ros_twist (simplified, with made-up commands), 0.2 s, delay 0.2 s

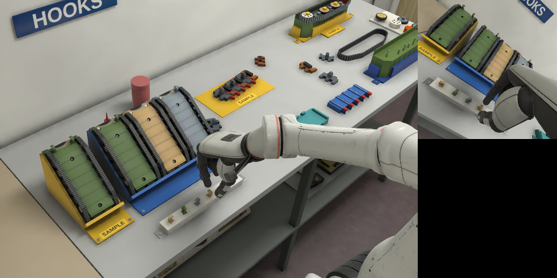R 471 -133 886, 4 -1 -100, 97 -26 4, 6, tips 21 47 177, 22 86 178, 9 62 105, -14 57 94, -30 55 85. Camera 83 585 1773, 37 -65 -67, -84 -54 6

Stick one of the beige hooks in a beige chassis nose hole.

twist: {linear: {x: 0.021, y: -0.003, z: -0.037}, angular: {x: 0.00, y: 0.00, z: 0.00}}
gripper: {position: 0.006}
thumb: {thumb_x: 0.000, thumb_y: 0.000, thumb_z: 0.000}
index: {index_x: 0.000, index_y: 0.000, index_z: 0.000}
middle: {middle_x: 0.000, middle_y: 0.000, middle_z: 0.000}
ring: {ring_x: 0.000, ring_y: 0.000, ring_z: 0.000}
little: {little_x: 0.000, little_y: 0.000, little_z: 0.000}
